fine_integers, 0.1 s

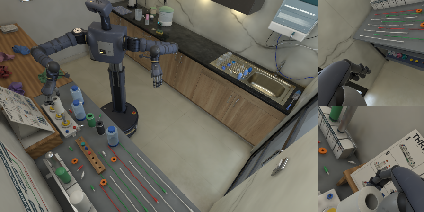R 630 -204 1153, 0 0 -100, 99 -16 0, 50, tips 15 14 124, 24 79 125, 6 79 125, -10 42 56, -22 42 51. L 360 430 1211, 0 0 -100, -94 -34 0, 96, tips 15 12 123, 21 -106 124, 4 -106 125, -13 -107 122, -28 -104 102. Base. Camera 1395 481 2079, -67 1 -74, -10 99 11
63048,-20373,115294,-23892,-20393,-17,5025,1528,1355,12442,2357,7853,12545,617,7908,12512,-989,4217,5599,-2173,4165,5066,35984,42966,121070,25699,-18038,27,9600,1508,1201,12308,2107,-10569,12422,399,-10622,12529,-1252,-10686,12156,-2812,-10440,10220,0,0,0

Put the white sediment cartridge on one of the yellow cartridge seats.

62952,-20275,113881,-23889,-20387,-8,3543,1617,3152,12213,2265,6944,12438,606,6992,12324,-1038,4169,5661,-2103,4083,5131,35999,42945,121072,25699,-18040,25,9600,1507,1197,12309,2109,-10565,12424,399,-10619,12530,-1253,-10690,12154,-2814,-10437,10222,1,-1,-5
